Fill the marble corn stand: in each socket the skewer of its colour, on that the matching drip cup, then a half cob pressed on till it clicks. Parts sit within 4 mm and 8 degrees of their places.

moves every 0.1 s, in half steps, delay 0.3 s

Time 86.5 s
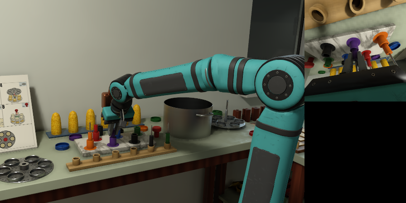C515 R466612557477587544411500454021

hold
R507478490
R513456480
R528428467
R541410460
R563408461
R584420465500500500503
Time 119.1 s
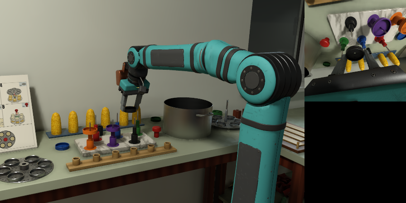C515 R482593574481594529416500445053

hold
R502498497
hold
hold
hold
R501508498
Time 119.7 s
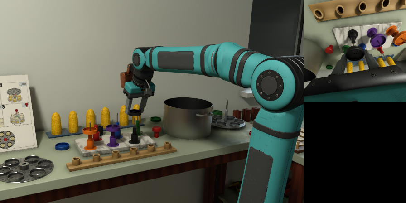C515 R486593566481594529416500445053

R501522498
R501538498
R501548498
R501552498
R501550498
R501540498
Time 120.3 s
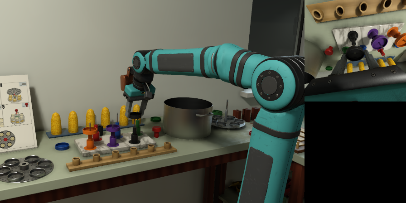C515 R486597566481594529416500445053

R501528498
R501516498
R501508498500500500513
hold
hold
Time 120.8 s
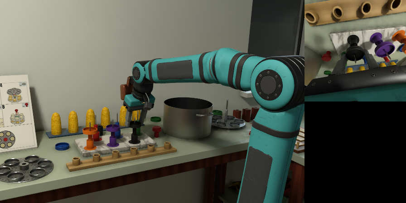C515 R486605566481594529416500445053

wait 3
R510472492
R520446487
R548420489502500501500
R576412497502502501500
R605430514503502502500
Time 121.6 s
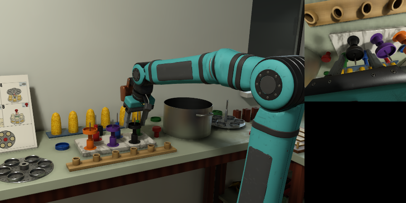C515 R486606566481594528416500445066

R625454529503504502504
R636480540503504502500
R639492547505504503500
R641498550
R642498549506502502500
